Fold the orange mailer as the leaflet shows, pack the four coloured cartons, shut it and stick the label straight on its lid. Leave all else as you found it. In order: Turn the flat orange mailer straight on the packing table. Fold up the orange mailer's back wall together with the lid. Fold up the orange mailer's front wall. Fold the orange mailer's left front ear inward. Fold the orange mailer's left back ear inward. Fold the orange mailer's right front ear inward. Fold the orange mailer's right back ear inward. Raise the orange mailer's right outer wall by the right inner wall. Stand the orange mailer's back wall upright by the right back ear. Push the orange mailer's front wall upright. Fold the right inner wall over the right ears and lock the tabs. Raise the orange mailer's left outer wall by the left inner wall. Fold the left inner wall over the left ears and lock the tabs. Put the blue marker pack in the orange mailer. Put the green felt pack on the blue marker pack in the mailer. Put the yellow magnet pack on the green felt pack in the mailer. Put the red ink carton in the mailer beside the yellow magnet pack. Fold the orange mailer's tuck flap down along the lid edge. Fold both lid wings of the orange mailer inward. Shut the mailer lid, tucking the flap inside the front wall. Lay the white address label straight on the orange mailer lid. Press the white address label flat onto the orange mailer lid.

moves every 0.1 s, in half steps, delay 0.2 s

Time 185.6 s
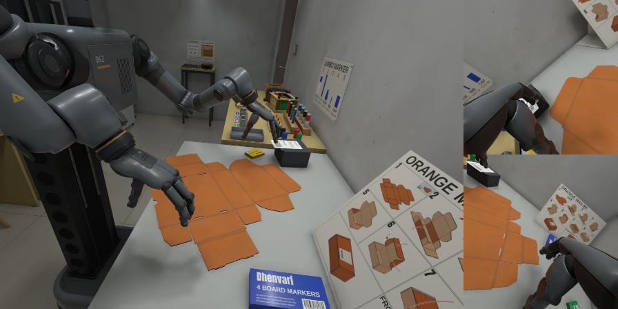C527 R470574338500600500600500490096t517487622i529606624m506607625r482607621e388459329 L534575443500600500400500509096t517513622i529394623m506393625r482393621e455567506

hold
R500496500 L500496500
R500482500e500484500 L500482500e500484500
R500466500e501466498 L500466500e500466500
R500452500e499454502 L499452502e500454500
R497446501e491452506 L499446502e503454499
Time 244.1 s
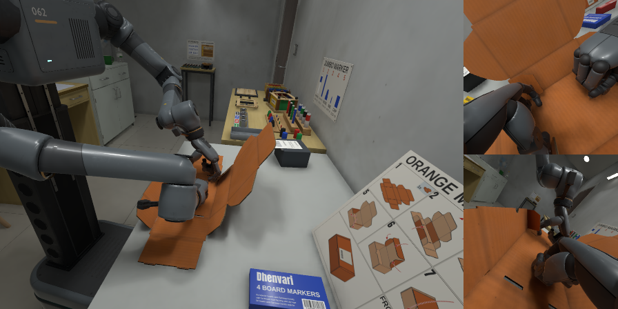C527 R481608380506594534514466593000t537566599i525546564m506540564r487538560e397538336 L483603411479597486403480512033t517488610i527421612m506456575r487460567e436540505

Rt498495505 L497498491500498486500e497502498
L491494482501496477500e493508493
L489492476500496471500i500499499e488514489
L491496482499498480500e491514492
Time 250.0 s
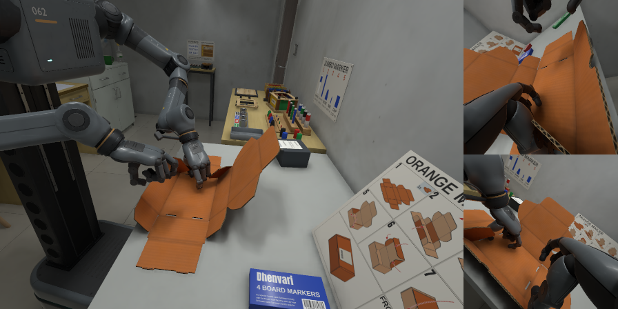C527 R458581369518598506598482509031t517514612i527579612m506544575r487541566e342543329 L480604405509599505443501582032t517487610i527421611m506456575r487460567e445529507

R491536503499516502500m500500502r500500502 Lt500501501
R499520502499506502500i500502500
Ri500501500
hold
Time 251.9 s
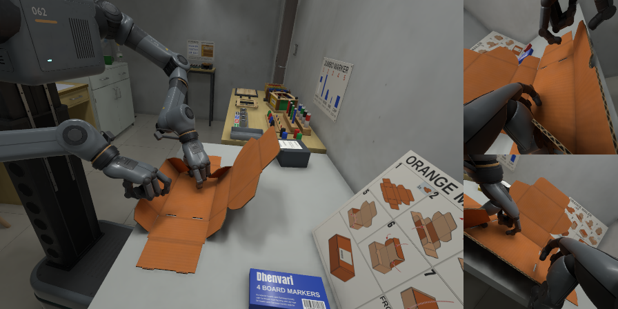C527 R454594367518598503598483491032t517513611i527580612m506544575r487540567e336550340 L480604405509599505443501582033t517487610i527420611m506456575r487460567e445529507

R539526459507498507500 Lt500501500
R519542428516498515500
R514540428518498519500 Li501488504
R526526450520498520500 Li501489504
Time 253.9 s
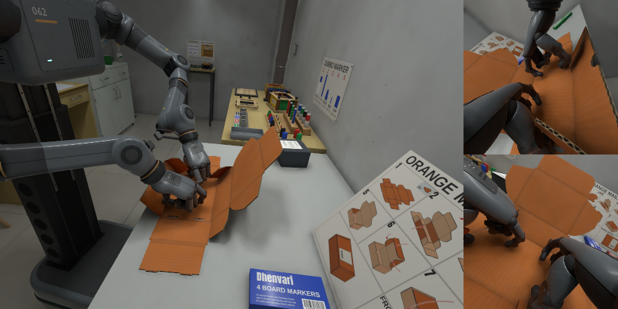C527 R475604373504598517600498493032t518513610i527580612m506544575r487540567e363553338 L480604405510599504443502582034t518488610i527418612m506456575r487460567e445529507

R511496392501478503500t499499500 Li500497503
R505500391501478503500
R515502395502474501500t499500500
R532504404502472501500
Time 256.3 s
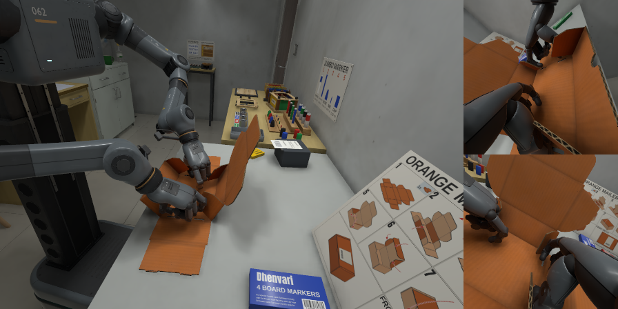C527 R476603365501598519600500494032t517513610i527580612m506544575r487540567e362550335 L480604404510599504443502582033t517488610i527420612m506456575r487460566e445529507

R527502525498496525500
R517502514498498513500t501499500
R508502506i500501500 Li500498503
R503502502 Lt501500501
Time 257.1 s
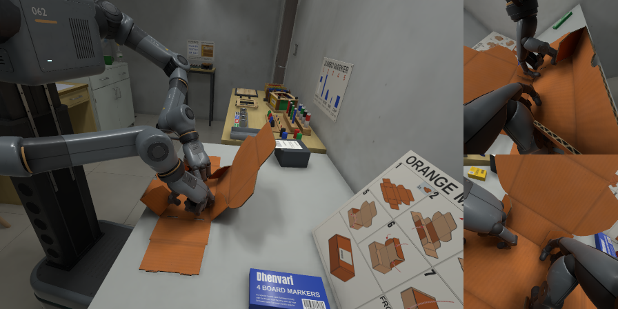C527 R479603372483597516598518496033t517512610i527580612m506544575r487540567e378549337 L480604404509599504444502582033t517487610i527420611m506456575r487460567e445529507

R496494517497504476500
Lr500500499
R503502502 Li500499503
Rt501500501
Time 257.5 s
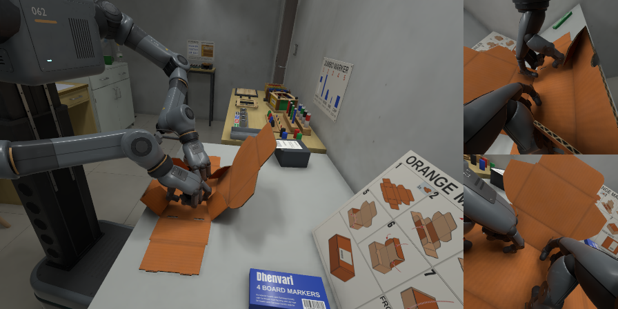C527 R478601375501599513600500492033t517512609i527580612m506544575r487540567e369552339 L480604404509599504443502582033t517487610i527419611m506456575r487460567e445529507

hold
hold
hold
R503504499 Lr500500501
Rt500499500
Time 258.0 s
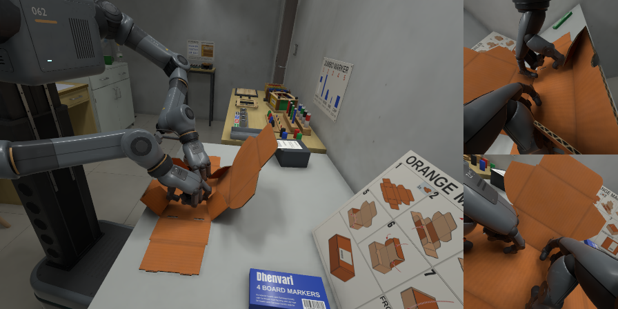C527 R478601375501599513600500492033t518513610i527580612m506544575r487540567e368552339 L480604404509599504444502583033t517487610i527420612m506456575r487460566e445529507

hold
Lt501501500
Rt499500500
R501486498t500505497i500495497
R496446495500498500500t500510497i499490497
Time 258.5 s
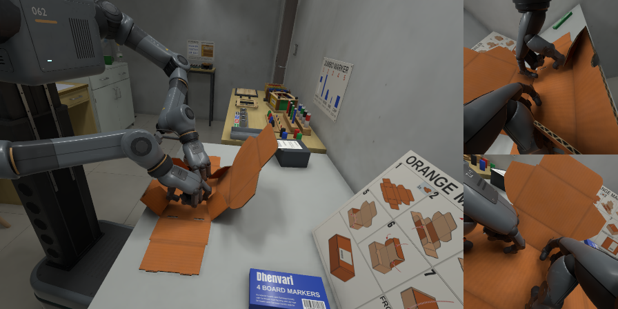C527 R478602375501599513600500492033t518512610i527580612m506544575r487540567e368552339 L480604404509599504444502583033t517487610i527420612m506456575r487460567e445529507

R492416490500496500500t500512498i499488498
R492412483498492499500t500504499i500497499
R495432471495486497500t500510497i499491496m500500498r500500498e498466456
R499460451492478494500t500496500i500499500m500500501r500500501 Lt500500501
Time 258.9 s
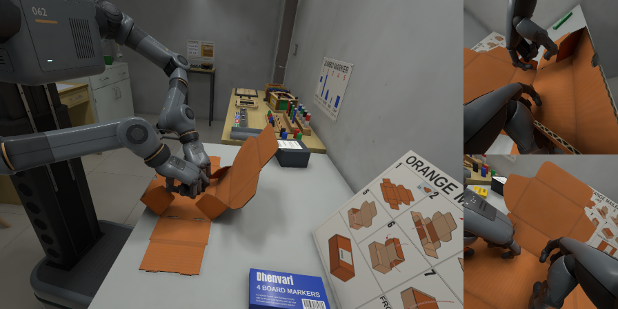C527 R477591374501599513600500494020t517520608i526571609m506544575r487540567e368550336 L480604404509599504444502583033t517488610i527420612m506456575r487460567e445529507

R500484438488472492500t500500501i500498501m500500501r500500501
R501496433487468491500t500499501m500500501r500500501
R501500436488466492500t500503500
R503506442491466492500t500506498i499493498m500500498r500500498
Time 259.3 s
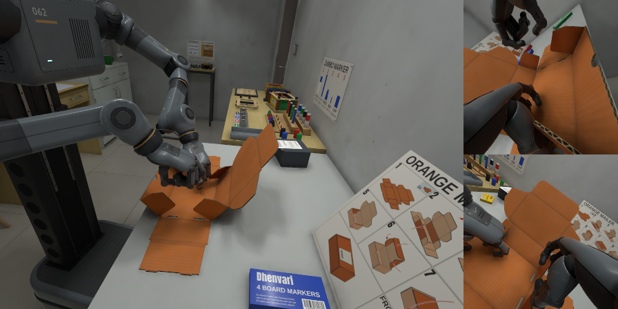C527 R476581365504600508599495509016t517523607i526567608m506544575r487540567e366542326 L480604404509599504443502582033t517488610i527420612m506456575r487460567e445529507

R505510453494466494500t500501500i500499500m500500499r500500499
R505516460496464495500i500501500m500500501r500500501
R505518463498464496500m500500501r500500501
R505520463499464497500
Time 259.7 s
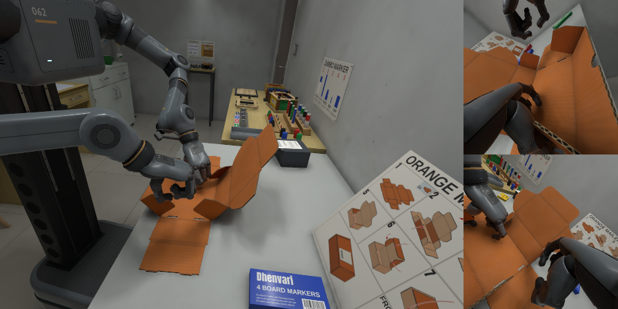C527 R476582352509600502594490534010t517527607i525564608m506544574r487540566e363533318 L480604404509599504443502582033t517488610i527420612m506456575r487460567e445529507

R507518464499464497500
R506518466498464496500 Lr500499500
R503520466498464496500
R503520466498464496500 Lt500499500
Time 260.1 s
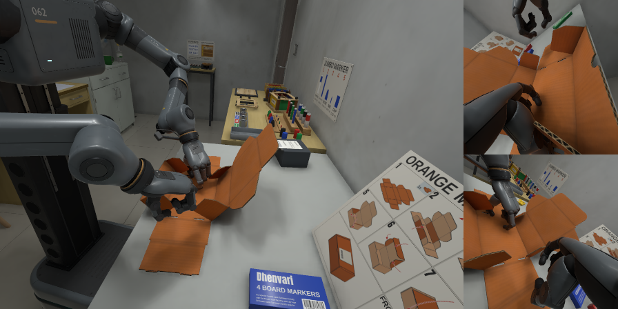C527 R477585345512599504581488557013t517526608i526567608m506544575r487540567e366525314 L480604404509599504443502582033t517488610i527420612m506456575r487460567e445529507

R502520468499462497500
R499520468499462497500
R498522470498464496500 Lr500501500
R495524471498464496500
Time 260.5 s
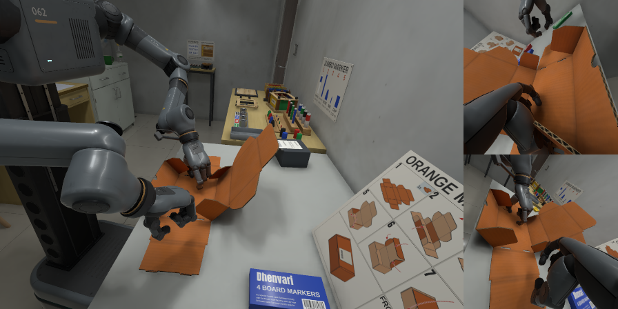C527 R477589338514599506563487577013t517526608i526567608m506544575r487540567e371525314 L480604404509599504443502582033t517487610i527420612m506456575r487459567e445529507

R495524471498464496500
R493526471498464496500
R493526471498464496500
R493526474498466496500
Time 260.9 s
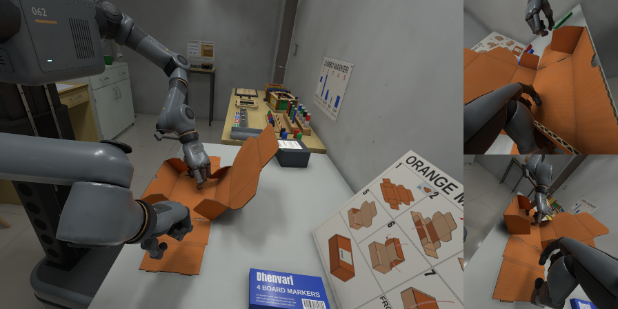C527 R475593332515598509539486591013t517526608i526567608m506544575r487540567e378527317 L480604404509599504443502582033t517487610i527420612m506456575r487460567e445529507

R496528478497472498500
R497536486498482499500 Lt499500500i500499502
R502534494
R503522499
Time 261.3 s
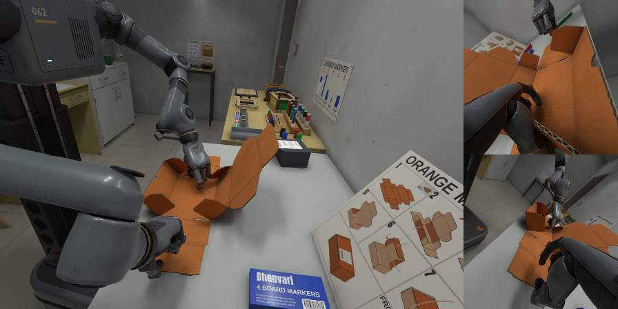C527 R473598326516598511516486598013t517526608i526567608m506544575r487540567e386528320 L480604404509599504443502582033t517487610i527420612m506456575r487460567e445529507

hold
Lt500501500
hold
R502504497 Lr500499500
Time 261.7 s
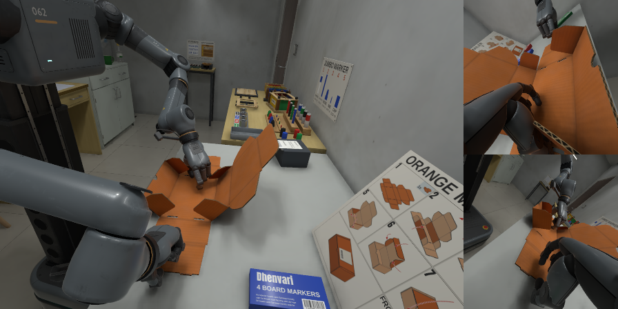C527 R473603326516598512512486598013t517526608i526567608m506544575r487540567e388529322 L480604404509599504443502582033t517487610i527420611m506456575r487460567e445529507

R504506493 Li500499503
R506508494500498500500
R506508494 Lt500500501
R505508496
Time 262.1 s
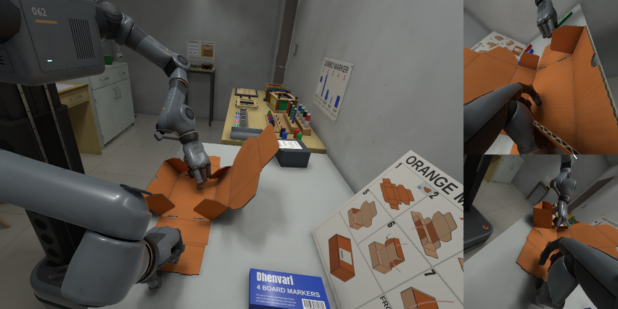C527 R473603325516598512512486598013t517526608i526567608m506544575r487540567e389529323 L480604404509599504443502582033t517488610i527420611m506456575r487459567e445529507

R504510498
R503510499
R503510499 Lr500501500
R503512499
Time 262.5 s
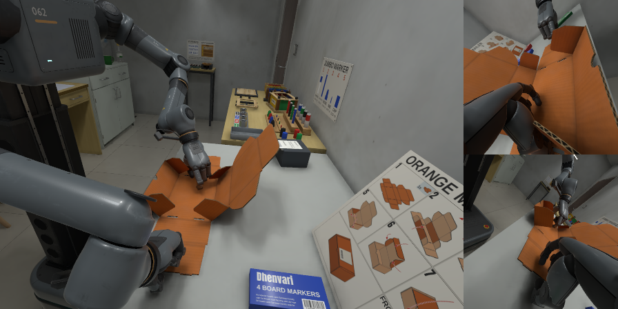C527 R474605325516598512512486598013t517526608i526567608m506544575r487540567e391529324 L480604404509599504443502582033t517487610i527420611m506456575r487459567e445529507

R503512499
R503502499 Lt501501501
Li500499503
hold
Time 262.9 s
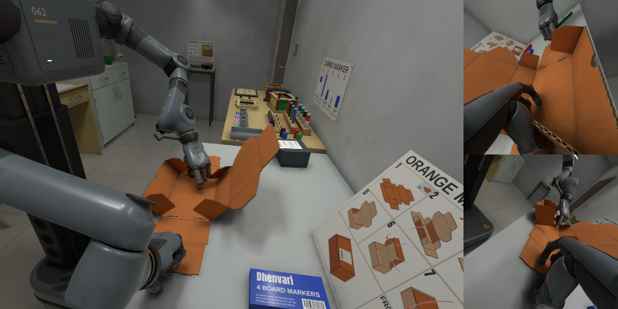C527 R474606325516598511512487598013t518526607i526567608m506544575r487540567e392530325 L480604404509599504443502582033t517487610i527420611m506456575r487460567e445529507

hold
R501502498
hold
Lr500499500
R503502502 Lt501501500
R503504507
R503504509
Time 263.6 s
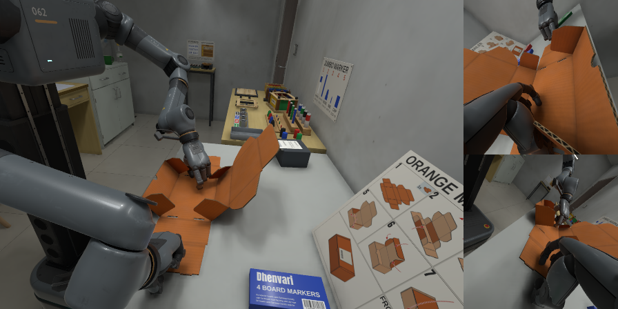C527 R474606325516598512512487598013t518526608i526567608m506544575r487540567e391530324 L480604404509599504443502582033t517487610i527420612m506456575r487460566e445529507

R502506511
R503504509502500501500
R502504511
R504504512
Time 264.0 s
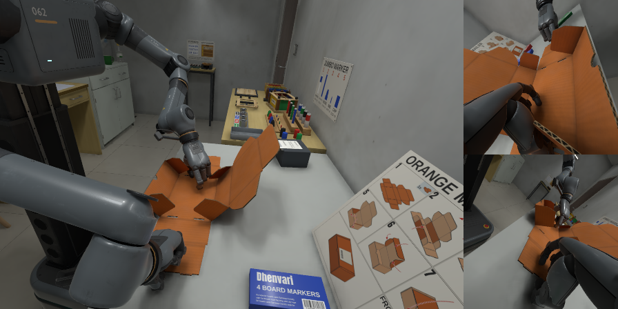C527 R474606326516598511512487598013t517526607i526567608m506544575r487540567e391530324 L480604404509599504444502582033t517488610i527420612m506456575r487459566e445529507

R504504512 Lr500500501
R504504512
R503504514502500501500
R502502497500500500500t500501500
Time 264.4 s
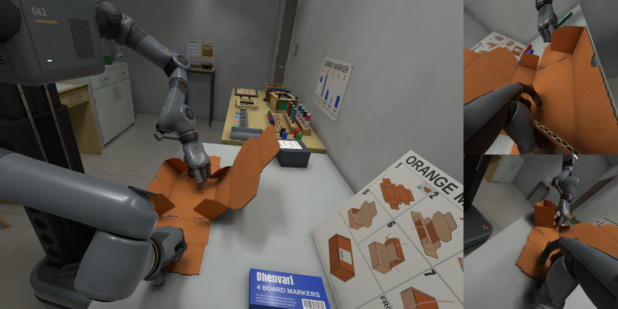C527 R474606328516598512512486598014t517525608i526567608m506544575r487540567e390531324 L480604404509599504444502582033t517488610i527420612m506456575r487459567e445529507

R503504495 Lt500500501r500501500
hold
Li500498503
hold
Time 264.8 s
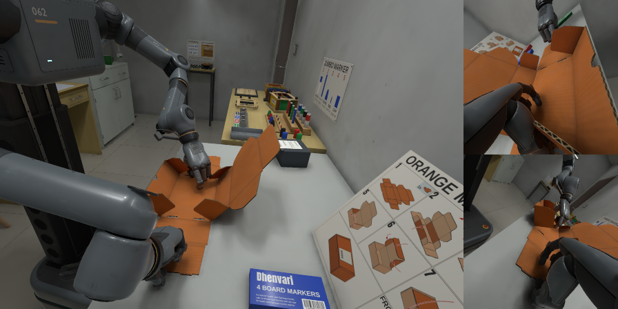C527 R474606328516598511512487598013t517525608i526567608m506544575r487540567e390531324 L480604404509599504443502582033t517488610i527420612m506456575r487460567e445529507

R502500501
R502494504503500499500 L497526508t500501500
R503484507504498498500t500501499 Lr500499500
R502472511506498494500
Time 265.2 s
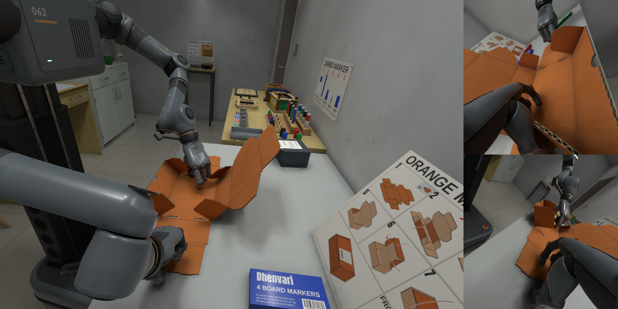C527 R474605329516598512512486598014t517524608i526567608m506544575r487540567e389531324 L480604404509599504443502582033t517487610i527420612m506456575r487460567e445529507

R502462516508498491500t501503499 Lr500499499
R503456524508498488500t501503498
R504456534505498489500
R505462544502498489500t501504498 Li500497503
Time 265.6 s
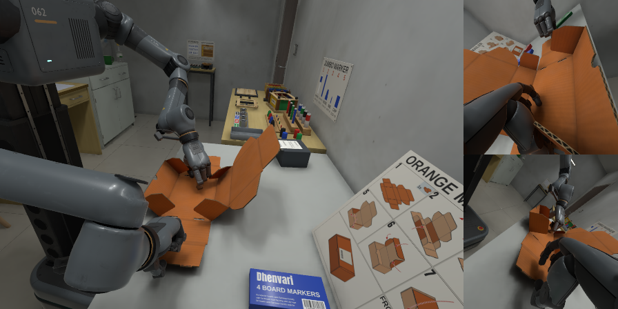C527 R474599330521596516510482598015t517523609i526567608m506544575r487540567e386530322 L480604404509599504443502582033t517488610i527421612m506456575r487459566e445529507

R506470549502500489500t501504498
R505484544501500491500t501504499 Lt500499500r500500501
R502496533 Li500497503
Rt502503500 Li500497503
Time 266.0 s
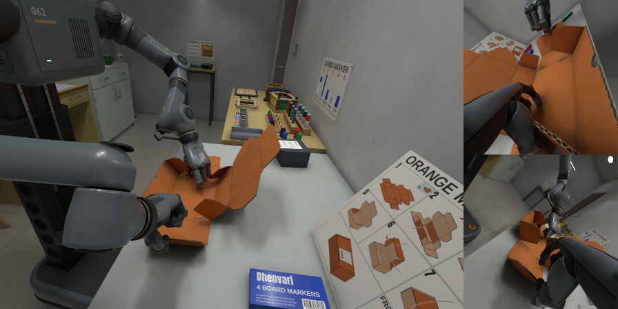C527 R474590338529594517508480598013t517525606i526567608m506544575r487540567e379529319 L480604404510599504443502582033t517488610i527420612m506456575r487459566e445529507

R503510499t502502501
R503516471503500507500
R501524448502500511500t502500502 Lr500501500
R502540443504500512500t502500502
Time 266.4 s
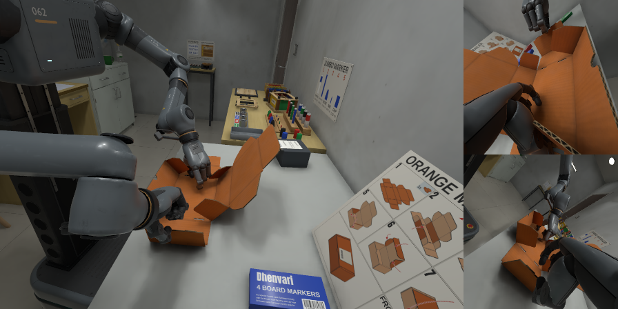C527 R475589339530594517507480598011t517528605i526567608m506544575r487540567e377530319 L480604404510599504443502582033t517487610i527420612m506456575r487459567e445529507

R502548446506500513500t500498502
R499548461514498512500t499498501
R500542478522496510500
R500528493517498507500 Lt499501501
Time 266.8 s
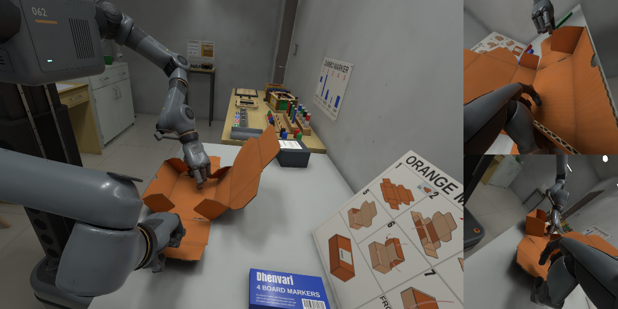C527 R474597328521596521509477597012t519527608i526567608m506544575r487540567e386530322 L480604404509599504443502582033t517487610i527420612m506456575r487460567e445529507

R503512499508500503500 Lr500499500
R501504498
hold
R501504498499500502500t500502500i500499501
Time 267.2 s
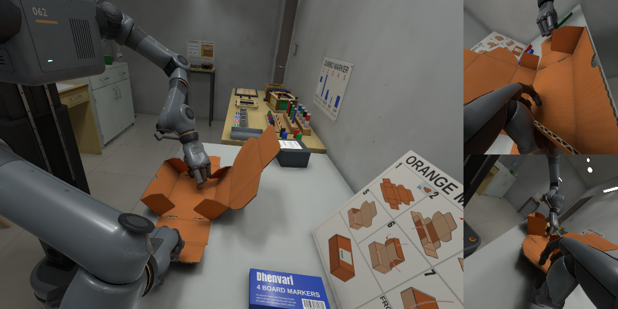C527 R473602328518593531508467594013t518526608i526567608m506544575r487540567e397529328 L480604404509599504443502582033t517487610i527420612m506456575r487460567e445529507

R504504515497500501500t500505500i500496501
R507504533494500501500i500495500
R505492537489502502500i500495500e458508477 Lt500501500
R503476531484502502500i499495500e452494468 Li500497502
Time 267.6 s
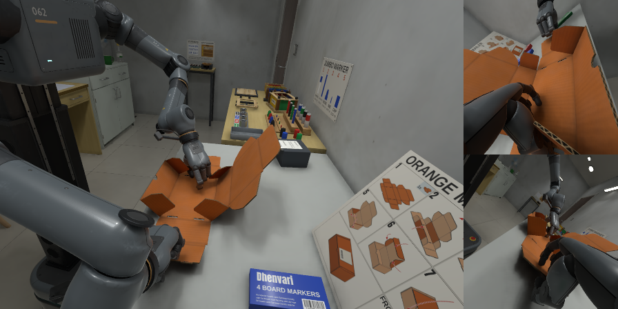C527 R474602331517594529508469595008t518529608i525564609m506544575r487540567e394531327 L480604404509599504443502582033t517487610i527420612m506456575r487460567e445529507

R502470526485502497500i500495500 L497524508
R503472524487502491500t499497500i499495500
R502478523487502487500i499495500
R502480523489502483500i500495500
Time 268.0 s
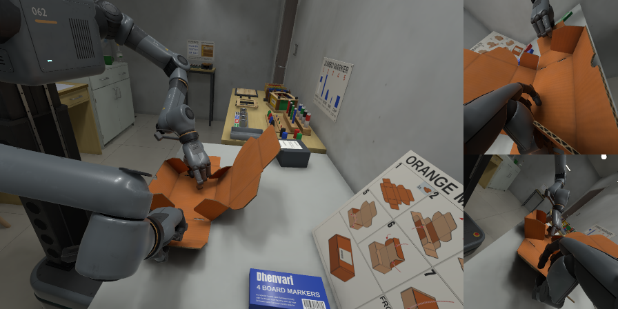C527 R474597336519596519510479597004t518530608i525558609m506544575r487540567e386530322 L480604404509599504443502582033t517487610i527419611m506456575r487460567e445529507

R502484518490502486500t500499499i499495499
R504488512494502491500t501503499i500499499 Li500498503
R504494508497500493500t501505498i500498498m500500498r500500498
R503500502499500497500t501508497i500497497m500500497r500500497 Lt500502500
